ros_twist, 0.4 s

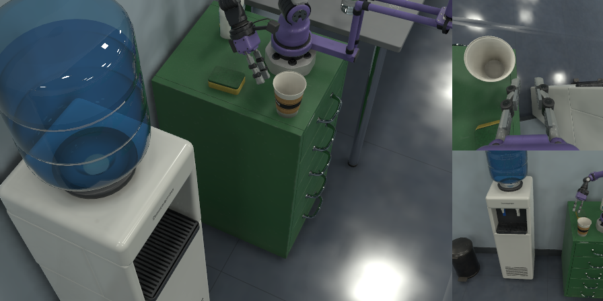R 232 12 251, 29 58 -76, 94 -3 33, 22. Camera 1262 459 1432, -52 -29 -80, -45 89 -2

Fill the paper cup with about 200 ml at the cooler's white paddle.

twist: {linear: {x: -0.164, y: 0.074, z: -0.017}, angular: {x: 0.64, y: 0.42, z: 0.64}}
gripper: {position: 0.022}
